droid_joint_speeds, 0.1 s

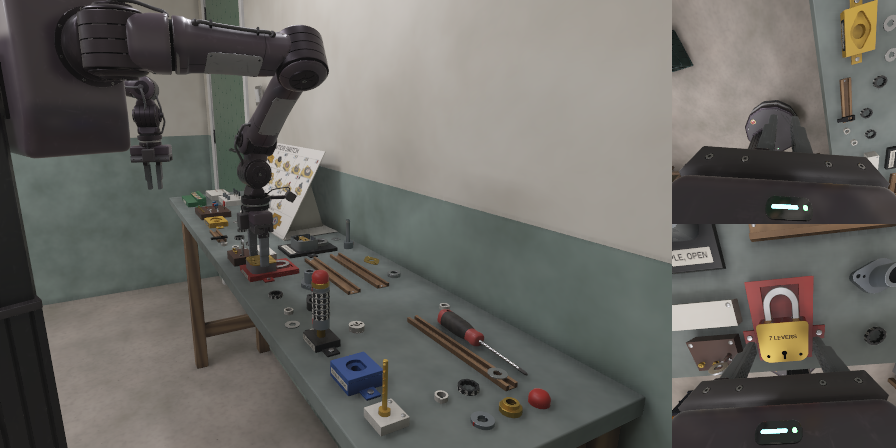R joints 89 27 -124 103 -56 -8 3, 404 -115 45, 0 0 -100, -34 -94 0, 81. L joints 96 80 -107 117 -80 -4 -4, 381 362 171, 0 0 -100, 77 -64 0, 18. Torso joints 854. Base. Camera -245 -999 411, 70 67 -26, 69 -72 -1

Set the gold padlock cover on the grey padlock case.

[0.00, 0.00, 0.00, 0.00, 0.00, 0.00, 0.00, 0.26, 0.00, 0.00, 0.00, 0.00, 0.00, 0.00, 0.00, 0.83, 0.000, 0.000, 0.000, 0.00]
